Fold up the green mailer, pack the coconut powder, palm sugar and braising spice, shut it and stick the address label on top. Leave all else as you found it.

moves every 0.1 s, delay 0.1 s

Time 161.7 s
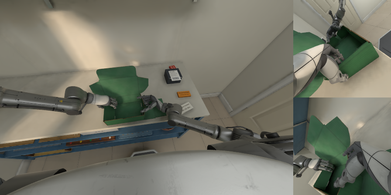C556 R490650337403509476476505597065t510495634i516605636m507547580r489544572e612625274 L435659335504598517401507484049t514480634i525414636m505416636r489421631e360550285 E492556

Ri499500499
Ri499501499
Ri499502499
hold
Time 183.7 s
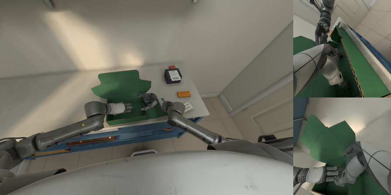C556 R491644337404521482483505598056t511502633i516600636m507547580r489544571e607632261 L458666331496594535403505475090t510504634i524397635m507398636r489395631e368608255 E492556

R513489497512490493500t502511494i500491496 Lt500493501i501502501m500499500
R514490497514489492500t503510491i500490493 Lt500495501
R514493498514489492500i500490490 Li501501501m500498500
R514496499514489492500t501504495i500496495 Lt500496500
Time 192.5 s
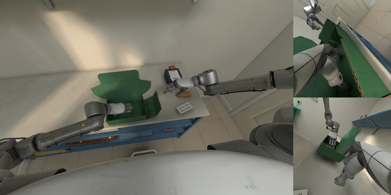C556 R541640351458591500409458500074t510499634i521606636m505573628r488556616e635554306 L458666330496593535403505475092t510504633i523396635m507396635r489395631e368608255 E492556

Rt499496499m501515500r502525500
Rr501509498
R499500500501500500500t501504500i500499500m500497500r500501499
R499500500504500500500t501508501i500495501m500492500r500495500
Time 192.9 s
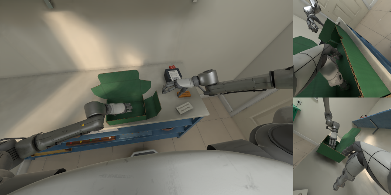C556 R541640351458591500409458500104t509490633i525612635m507612636r489611632e635554306 L458666330496593535403505475092t510504633i523396635m507396635r489395631e368608255 E492556

R499501500507501500500t502510501i500492501m500489500r500491500
R499502499509501500500t502510500i500491500m500489500r500490500
R499502499509502500500t502510500i500491499m500489500r500490500
R498502499509502500500t502510500i500491499m500490500r500490500
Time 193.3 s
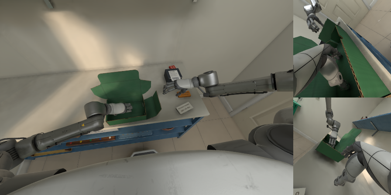C556 R541640351458590508409458498084t511501634i525603636m507600635r489602631e637556304 L458666330496593535403505475092t510504633i523396635m507396635r489395631e368608255 E492556

R498502500509502500500t502510500i500491500m500490500r500490500
R498501500509501500500t502510500i500490500m500490500r500490500
R499502499509501500500t501509500i500490500m500495500r500490500
R498502499509501500500t500503500i500495500m500495500r500495500
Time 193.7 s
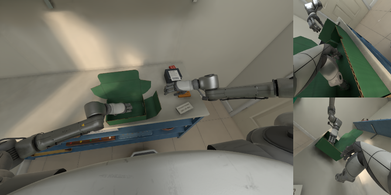C556 R541641352458588520409458494058t513514634i524590635m506587636r489589631e639560299 L458666330496593535403505475092t510504633i523396635m507396635r489395631e368608255 E492556

R498502499509502500500t500502500i500495500r500497500
R498502499509502500500t500502500i500498500m500498500
R499502499509502500500t501512498i500493499m500496499
R499502500509501500500t500501500i500499500m500500499r500499500
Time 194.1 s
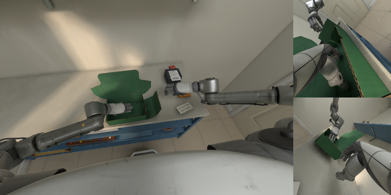C556 R540642352458585532409459491048t513519634i524583635m506582636r489583631e641565294 L458666330496593535403505475092t510504633i523396635m507396635r489395631e368608255 E492556

R498502499509501500500m500501500
R498502499509502500500
R498502499509502500500
R498502499509501500500
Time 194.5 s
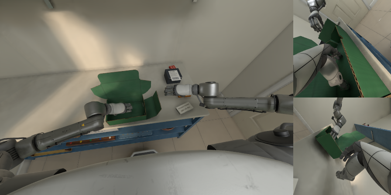C556 R540643352459580543409460488045t514521634i524582635m506582635r489582631e643572287 L458666330496593535403505475092t510504633i523396635m507396635r489395631e368608255 E492556

R499503500509501500500
R498503499509502501500
R497503499509502500500
R488506498
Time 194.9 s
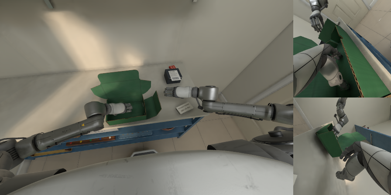C556 R539643352460574554409462485046t514520634i524582635m506582635r489582631e643581281 L458666330496593535403505475092t510504633i523396635m507396635r489395631e368608255 E492556

R478509496
R471508496 L498510500
R469502495
R471493494501500499500
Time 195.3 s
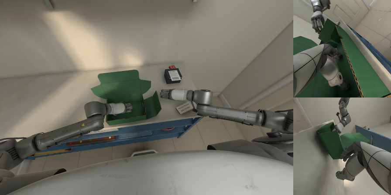C556 R532646351461571558409463484046t514520634i524582635m506582635r489582631e640590280 L458666330496594535403505475092t510504633i523396635m507396635r489395631e368608255 E492556

R472487494501500498500
R472487495500500499500
R471489495499500502500
R471491495499500504500
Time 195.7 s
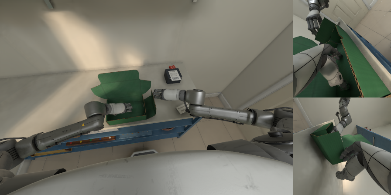C556 R520643349462572559408464484046t514520634i524582635m506582635r489582631e635595284 L458666331496594535403505475092t510504633i523396635m507396635r489395631e368608255 E492556

R471493495499500505500
R470497495499500507500
R470501494499500508500
R470506494499500509500i501501500
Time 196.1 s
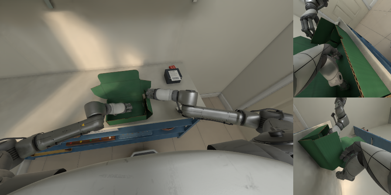C556 R508640347457570557411458484045t514520634i524581635m506582635r489582631e629603286 L458666330496594535403505475092t510504633i523396635m507396635r489395631e368608255 E492556

R470509495499500508500
R473512495500500500500
R477515496502500492500e480513510
R482519497502500486500e483505517
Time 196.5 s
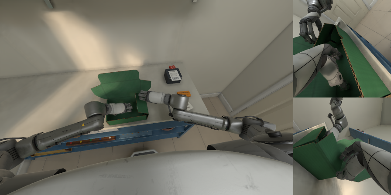C556 R496643345452567557414451485045t514520634i525581635m506582635r489582631e619615284 L458666330496594535403505475092t510504633i523396635m507396635r489395631e368608255 E492556

R487523498502500484500t500502500i500499500m500498500r500498500
R493526498502500487500t501505500i500495500m500495500r500495500
R497526499502500491500i500501500r500495500
R500519499502500492500t500499500i500502500m500495500r500495500
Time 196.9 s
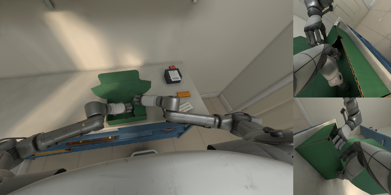C556 R491653344465572559407468483043t514521634i525581635m506580635r489580631e612618290 L458666330496594535403505475092t510504633i523396635m507396635r489395631e368608255 E492556

R500510501504500493500t500499500i500502500m500495500r500495500
R500505501505500493500m500495500r500495500
R501504501505501493500t501507499i500497500m500500499r500499500
R501503501505501493500t501516497i499492499m500498499
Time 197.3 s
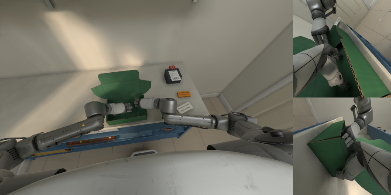C556 R491658344472572563404479482042t514520634i525583635m506574635r489573631e610619291 L458666330496594535403505475092t510504633i523396635m507396635r489395631e368608255 E492556

R501504501505501493500t501513498i500494499
R501503501505501493500t500512498i500492499m500496500r500499500
R500503501505500493500t500511498i500492499m500496499r500498500
R500504501505500494500t500511497i499492499m500496499r500498500
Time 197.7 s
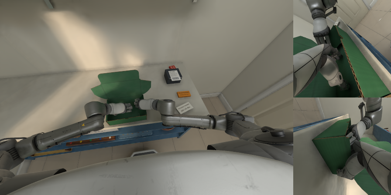C556 R492659345481570569402490483030t515529633i525578635m506572635r489574631e608620291 L458666330496594535403505475092t510504633i523396635m507396635r489395631e368608255 E492556

R501505501505500494500t500512497i499493499m500496499r500497500
R502506501505500493500t499513497i499493499m500496500
R502506502504500492500t499514497i500493499
R502507503504500493500t499514496i500492498m500495499r500498500
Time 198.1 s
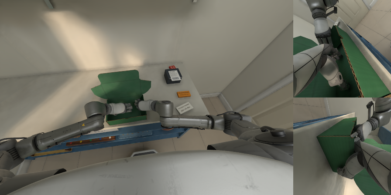C556 R493660345487566574402500482021t516533633i524573634m506568634r489570631e607620293 L458666331496593535403505475092t510504633i523396635m507396635r489395631e368608255 E492556

R503507503504500493500t499515496i500491498m500494498r500498500
Rt499515495i499491498m500494498r500498500
R501504502501501498500t498515495i499491498m500494498r500498500
R501503502t498516495i499491498m500493498r500498500
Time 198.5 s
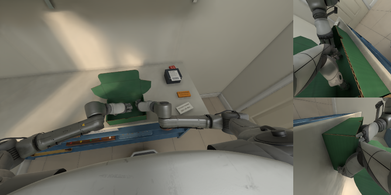C556 R494662346492563578402510482014t517537632i524570634m506566634r489568631e605620295 L458666331496593535403505475092t510504633i523396635m507396635r489395631e368608255 E492556

R501503502t498517494
Rt498518494i499491498m500493498r500499500
Rt498520493i499490498m500492498r500498500
Rt498521492i499489497m499492497
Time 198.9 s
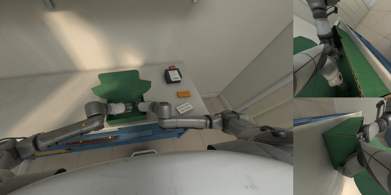C556 R494662346493562578402510482012t517538632i524568634m507565634r489566631e605621294 L458666331496593535403505475092t510504633i523396635m507396635r489395631e368608255 E492556

Rt498522492i499489497m499491497
Rt497522492r500499500
Rt497522492m500491497
Rt497522491i499488496m500490496r500498500
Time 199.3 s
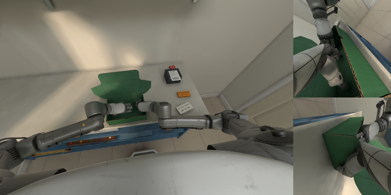C556 R494662346493562578402510482011t517538633i524567634m506564634r489564631e605621294 L458666331496593535403505475092t510504633i523396635m507396635r489395631e368608255 E492556

R501504502501500500500t497523491
R501506502t496523491
R501507502502500500500t496522491
R500508502502500501500t496523491i499490497m500490496
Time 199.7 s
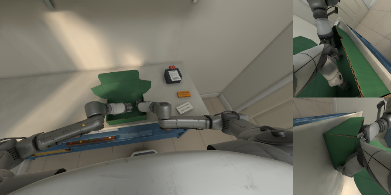C556 R494662346493562578402511482010t517539633i524566634m506563634r489562631e605621294 L458666331496593535403505475092t510504633i523396635m507396635r489395631e368608256 E492556

R501508502502500501500t496523491
R501509502503500501500t502525490i499490497m499494498
R501511502504499501500t502525490i499491497m499494498
R501511502504499501500t502525490
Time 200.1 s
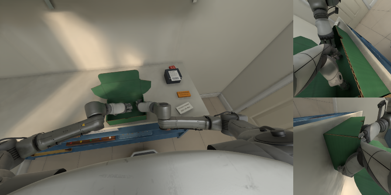C556 R494662346493561579402511483007t517538633i524563633m507561634r489562631e604622293 L458667331496593535403505475092t510504633i523396635m507396635r489395631e368608256 E492556

R501510503503499501500t502525490
R501507503502499501500t502525490
R501505503501499502500t502525489
R500503503501498502500t502524489
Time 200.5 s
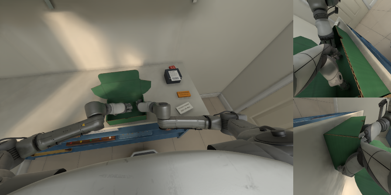C556 R494663346495562578402512484005t517539633i524561633m506559633r489562631e604621295 L458667331496593535403505475092t510504633i523396635m507396635r489395631e368608256 E492556

Rt502524490
Rt502523490
Rt502523490
R500504502501499502500t502524490
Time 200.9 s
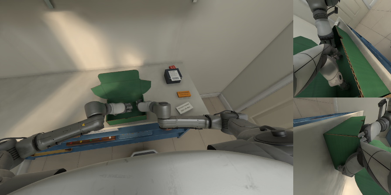C556 R494662346494562578402512483005t517540633i524561633m506560633r489562631e604621295 L458666331496593535403505475092t510504633i523396635m507396635r489395631e368608256 E492556

Rt502524490
Rt502523490
Rt502523490
Rt502523490
Rt502521492i499495498
R500505502502498501500t501517494i500497499m500497499
R500506502503498502500t501515495i500499499m500498499
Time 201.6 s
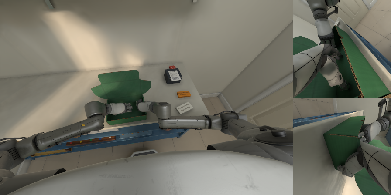C556 R494663346494562578402511484005t517539633i524561633m506560633r489562631e604621294 L458666331496593535403505475092t510504633i523396635m507396635r489395631e368608256 E492556

R500507502504499502500t501513496
R501508502504499501500t501512496i500501500m500499500
R501508502505498497500t501512496
R502508502506498493500t501511497
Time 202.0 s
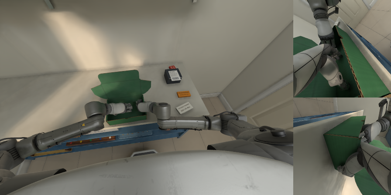C556 R494663346495561579402512484007t517539633i524562633m506560634r489562631e604622294 L458667331496593535403505475092t510504633i523396635m507396635r489395631e368608256 E492556

R502508502506499491500t500510497m500499500
R502507503506500491500t501510497r500498500
R502507502507500490500t500509497i500499500m500498499
R502506502507500490500t500509497m500497499
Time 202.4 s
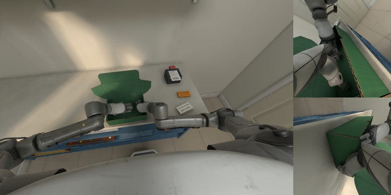C556 R494663346503559581405526484006t517541633i524565633m506561634r489561631e601621298 L458666331496593535403505475092t510504633i523396635m507396635r489395631e368608256 E492556

R503507502506500489500t500508498
R503507502506502489500t500507498
R502508502507503492500t500507498m500496499
R502510502507504495500t500506498
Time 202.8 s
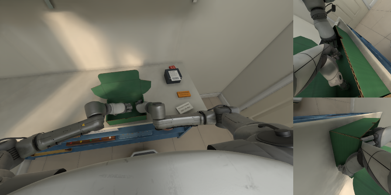C556 R495663346507555583409538482008t517542632i524569635m506564635r489560631e598619302 L458666331496593535403505475092t510504633i523396635m507396635r489395631e368608255 E492556

R502511501507504496500t500506499
R502512501508504497500t500506499
Rt500506499
Rt500506498
Rt500506498
